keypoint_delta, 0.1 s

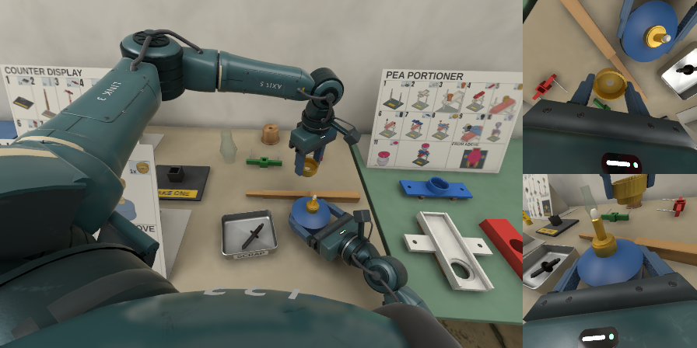R 123 477 324, -53 24 81, 84 0 55, 96. L 122 398 420, 0 100 1, -81 1 -58, 53. Base. Head 32 46. Camera 512, 0 72 70, 100 0 0

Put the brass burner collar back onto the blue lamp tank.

R500499500510501506490502493 L503482462511499498487500498 B500500500 E499500
